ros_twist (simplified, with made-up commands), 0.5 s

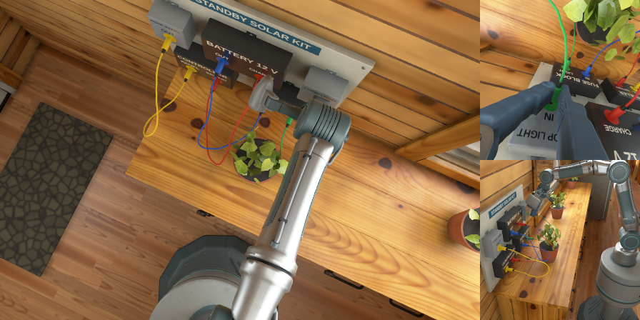R 503 387 281, 23 27 -94, -62 78 7, 11. Base. Camera 254 255 1154, 7 13 -99, 87 -49 0

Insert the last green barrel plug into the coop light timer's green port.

twist: {linear: {x: 0.006, y: 0.003, z: 0.002}, angular: {x: 0.00, y: 0.00, z: 0.00}}
gripper: {position: 0.000}
cmd_vel: {linear: {x: 0.000, y: 0.000}, angular: {z: 0.000}}
